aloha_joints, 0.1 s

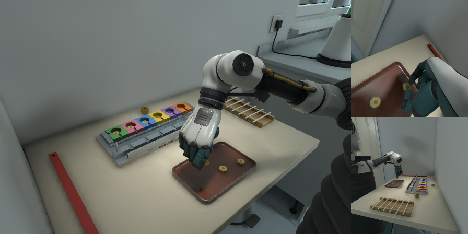R joints -4 20 117 52 -89 -52, 355 -207 44, 0 0 -100, 39 92 0, 5, tips 17 31 106, 18 59 107, 7 43 69, -10 41 62, -21 40 56. Torso joints 426. Base. Camera 387 199 425, 7 -85 -53, -99 -10 2
[-0.071, 0.349, 2.043, 0.903, -1.555, -0.906, 0.06, 0.017, 0.031, 0.106, 0.018, 0.059, 0.107, 0.007, 0.043, 0.069, -0.010, 0.041, 0.062, -0.021, 0.040, 0.056, 0.426, 0.000, 0.000, 0.000]

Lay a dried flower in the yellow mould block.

[-0.019, 0.496, 1.997, 1.009, -1.480, -0.811, 0.04, 0.017, 0.031, 0.106, 0.018, 0.058, 0.107, 0.007, 0.043, 0.070, -0.010, 0.041, 0.062, -0.021, 0.040, 0.056, 0.426, 0.000, 0.000, 0.000]
